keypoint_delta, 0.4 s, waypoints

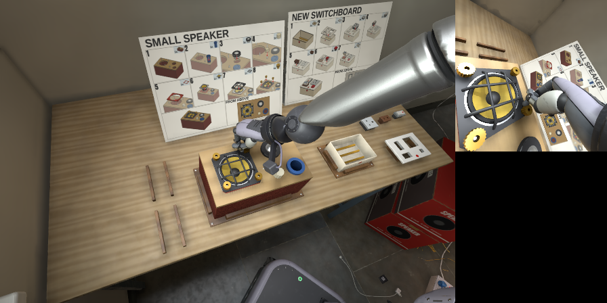R 82 490 308, -1 100 1, -78 -1 62, 0, tips 25 57 90, 15 38 102, 6 37 53, -8 36 47. Base. Camera 630, 8 85 52, 100 -9 0

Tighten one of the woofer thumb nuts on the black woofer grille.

R502500500500499500500500500t494505497i507471474m500500500r500500500 B500500500
